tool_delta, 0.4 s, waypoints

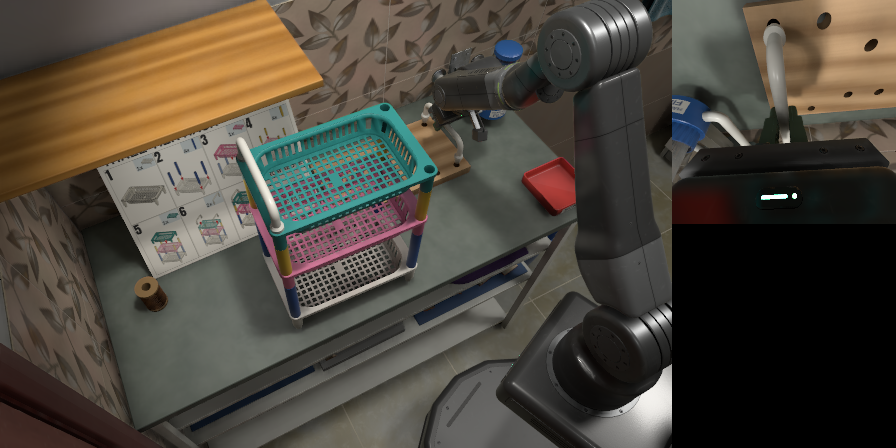R 229 913 881, -18 92 36, -90 0 -43, 12. Camera 1000, -2 83 55, 100 2 0

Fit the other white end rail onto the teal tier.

R481552346501500501488
